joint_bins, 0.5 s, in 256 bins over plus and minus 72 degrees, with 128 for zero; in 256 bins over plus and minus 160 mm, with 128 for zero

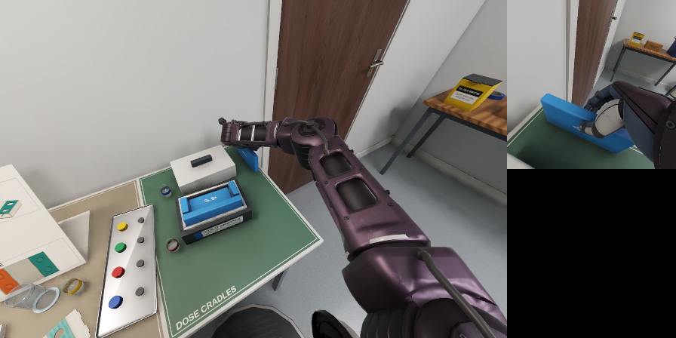R joints 89 16 -114 60 54 -72 143, 692 -147 81, 45 12 -88, 26 -96 0, 18, tips 13 22 104, 20 52 105, 6 54 105, -8 34 56, -18 33 50. Torso joints 629. Base. Camera 129 -23 550, 66 -18 -73, -26 -96 0

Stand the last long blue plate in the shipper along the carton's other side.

132 129 128 131 130 126 127 0 130 141 122 127 121 126 127 122 125 128 127 125 129 128 126 130 128 128 128
